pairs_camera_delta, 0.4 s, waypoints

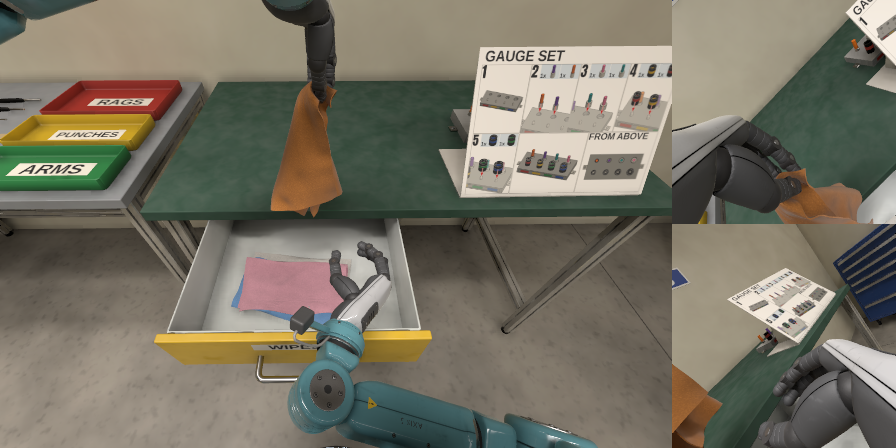R 25 51 493, -29 -60 75, 96 -22 19, 30, tips 15 24 124, 21 69 125, 4 69 125. L -23 -182 398, 0 66 75, -7 75 -66, 0, tips 18 -45 123, 26 -58 126, 5 -52 123. Base. Head 0 49. Camera 1311, 0 -66 -75

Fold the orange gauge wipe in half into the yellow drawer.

R: position x=-6 y=-1 z=-1 rotation rx=+0.5 ry=+0.6 rz=+0.6 grip=+1 thumb thumb_x=+0 thumb_y=+0 thumb_z=+0 index index_x=+0 index_y=+0 index_z=+0 middle middle_x=+0 middle_y=+1 middle_z=+0 | L: position x=+3 y=-2 z=+6 rotation rx=-0.2 ry=-12.1 rz=-13.2 thumb thumb_x=+1 thumb_y=-22 thumb_z=-11 index index_x=-6 index_y=+20 index_z=-9 middle middle_x=+0 middle_y=+4 middle_z=-2
